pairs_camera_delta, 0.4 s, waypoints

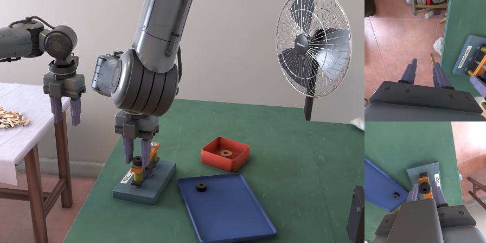R -111 93 1216, -3 91 42, -94 -16 29, 34. L -303 -7 1296, -3 91 42, 96 15 -25, 42. Base. Camera 702, 3 -91 -42

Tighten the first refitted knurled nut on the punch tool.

R: position x=+2 y=+0 z=+1 rotation rx=+1.7 ry=-46.4 rz=-21.5 | L: position x=+0 y=+0 z=+0 rotation rx=+0.0 ry=-0.1 rz=-0.1
